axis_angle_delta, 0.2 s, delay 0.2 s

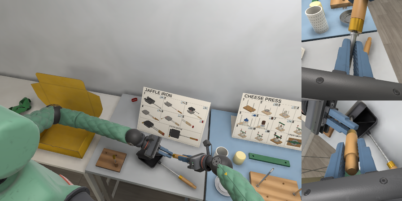R 557 -309 218, 14 80 -58, 78 -45 -44, 20. L 568 -238 169, 16 -93 -34, -95 -5 -30, 8. Base. Camera 45 -408 1136, 61 33 -72, 46 -89 -1

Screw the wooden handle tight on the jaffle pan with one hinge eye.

right position: 0.0 0.0 0.0; rotation: 0.14 0.80 -0.58 51.8; gripper: 0.0
left position: 0.1 0.0 0.1; rotation: -0.92 -0.34 0.19 0.1; gripper: 0.0
base: 0.0 0.0 0.0
